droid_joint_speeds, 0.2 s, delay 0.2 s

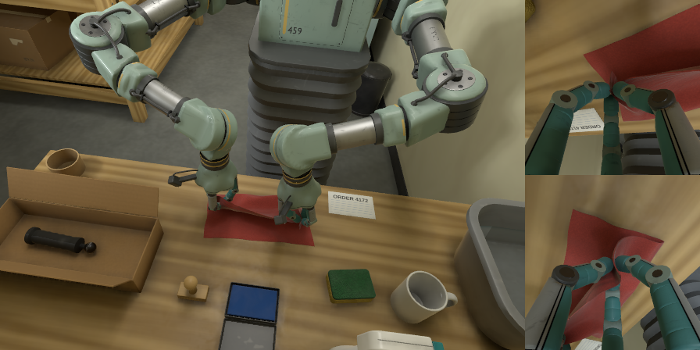R joints 82 38 -103 106 -128 89 47, 464 -177 62, 0 0 -100, -100 5 0, 4, tips 0 -8 147, 9 6 148, -9 6 148. L joints 85 8 -108 88 -127 100 -31, 475 30 61, 0 21 -98, 14 -97 -21, 5, tips 0 9 147, 8 -7 147, -9 -7 147. Torso joints 466. Camera 890 -54 676, -66 -3 -75, -12 99 6

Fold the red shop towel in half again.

[-0.02, -0.02, 0.00, -0.05, 0.00, -0.02, -0.02, 1.00, 0.000, 0.000, 0.000, 0.000, 0.000, 0.000, 0.000, 0.000, 0.000, -0.02, -0.01, -0.01, -0.03, 0.00, -0.02, -0.01, 1.00, 0.000, 0.000, 0.000, 0.000, 0.000, 0.000, 0.000, 0.000, 0.000, 0.000]
